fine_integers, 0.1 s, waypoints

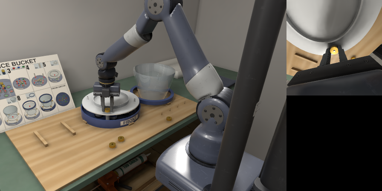R 527 94 98, 1 0 -100, -68 -73 -1, 26. Base. Camera -206 607 583, 64 -64 -42, -69 -72 4
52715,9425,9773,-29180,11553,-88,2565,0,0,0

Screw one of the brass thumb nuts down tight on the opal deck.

52642,9442,9839,-24477,19690,-95,25,63,-69,-4
